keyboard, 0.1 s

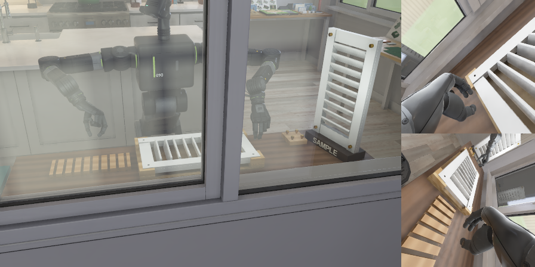R -426 711 1416, 2 91 -42, 100 0 5, 23, tips 15 28 125, 24 65 125, 6 66 126, -10 40 66, -22 39 59. L 257 772 1542, 2 100 0, -12 0 99, 23, tips 15 -28 125, 23 -66 125, 7 -66 125, -10 -40 67, -21 -39 60. Base. Camera 1653, 1 45 89, 100 -1 0

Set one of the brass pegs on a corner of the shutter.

L> d21 w12 x1
